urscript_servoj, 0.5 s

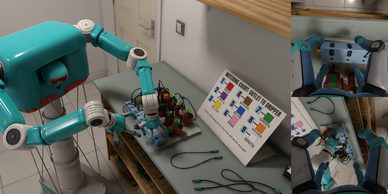R joints 60 24 -31 76 75 -80 -133, 565 -37 248, 14 63 -76, -99 7 -12, 100, tips 0 -57 124, 57 0 123, 0 57 123, -57 0 123. L joints 68 26 -73 61 69 -81 71, 556 170 58, 5 11 -99, -92 -39 -9, 84, tips 0 48 123, 48 0 123, 0 -49 123, -55 0 123. Torso joints 527. Base. Camera 1094 -653 1003, -47 66 -59, 81 58 0
servoj([1.0495, 0.4170, -0.5479, 1.3344, 1.3022, -1.3923, -2.3158]) # right
rq_move(53) # right
set_thumb([0.000, -0.057, 0.124]) # right
set_index([0.057, 0.000, 0.123]) # right
set_middle([0.000, 0.057, 0.123]) # right
set_ring([-0.057, 0.000, 0.123]) # right
servoj([1.1894, 0.4586, -1.2655, 1.0577, 1.2114, -1.4074, 1.2431]) # left
rq_move(85) # left
set_thumb([0.000, 0.048, 0.123]) # left
set_index([0.048, 0.000, 0.123]) # left
set_middle([0.000, -0.049, 0.123]) # left
set_ring([-0.055, 0.000, 0.123]) # left
set_torso([0.527])
set_base([0.000, 0.000, 0.0000])

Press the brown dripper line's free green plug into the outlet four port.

servoj([1.0501, 0.4158, -0.5484, 1.3322, 1.3019, -1.3920, -2.3166]) # right
rq_move(51) # right
servoj([1.2379, 0.5102, -1.2260, 1.1438, 1.2414, -1.4958, 1.2736]) # left
rq_move(88) # left
set_index([0.047, 0.000, 0.123]) # left
set_middle([0.000, -0.047, 0.123]) # left
set_ring([-0.049, 0.000, 0.123]) # left
set_base([0.000, 0.000, 0.0003])
